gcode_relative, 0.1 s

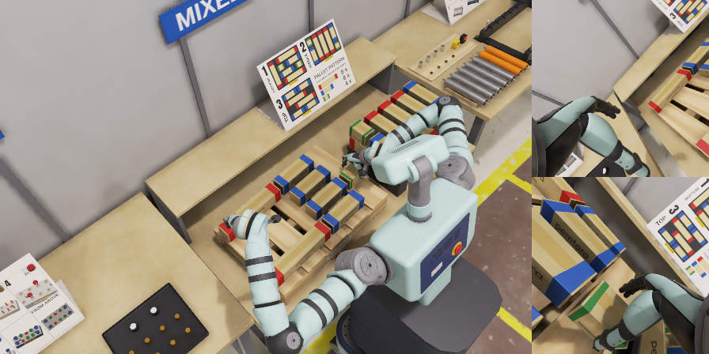R 477 -204 169, 0 1 -100, 100 3 0, 76, tips 13 -5 104, 17 84 106, 4 84 105. L 396 399 495, 0 0 -100, -100 0 0, 81, tips 13 10 103, 18 -89 104, 3 -90 105. Base. Camera -234 722 1674, 50 -35 -80, -67 -74 -9

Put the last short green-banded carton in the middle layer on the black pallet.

T1 G91 G1 X-0.2 Y-0.1 Z-5.1 A0.0 B0.0 C0.0 S75.6
